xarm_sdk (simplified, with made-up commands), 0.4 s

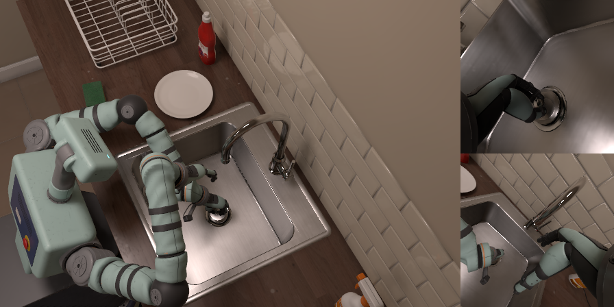R 478 -185 391, 0 0 -100, 100 0 0, 81, tips 13 -10 103, 18 89 104, 3 90 105. L 565 -151 27, 0 0 -100, -94 35 0, 10, tips 10 -29 103, 19 -52 105, 3 -51 105. Camera 247 -764 1689, 24 42 -88, 89 -45 3
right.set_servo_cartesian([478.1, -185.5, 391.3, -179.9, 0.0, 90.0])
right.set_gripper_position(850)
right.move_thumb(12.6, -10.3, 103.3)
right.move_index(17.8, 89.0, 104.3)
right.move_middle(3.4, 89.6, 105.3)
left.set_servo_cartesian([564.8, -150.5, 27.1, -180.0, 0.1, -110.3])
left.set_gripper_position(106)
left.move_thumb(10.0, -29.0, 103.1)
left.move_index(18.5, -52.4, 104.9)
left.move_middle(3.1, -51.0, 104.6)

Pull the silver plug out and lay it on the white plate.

right.set_servo_cartesian([478.1, -185.6, 391.3, -179.8, -0.1, 90.0])
left.set_servo_cartesian([568.1, -150.2, 22.2, -180.0, 0.1, -110.2])
left.set_gripper_position(0)
left.move_thumb(9.8, -38.1, 100.1)
left.move_index(17.5, -46.4, 102.9)
left.move_middle(3.1, -48.0, 103.6)
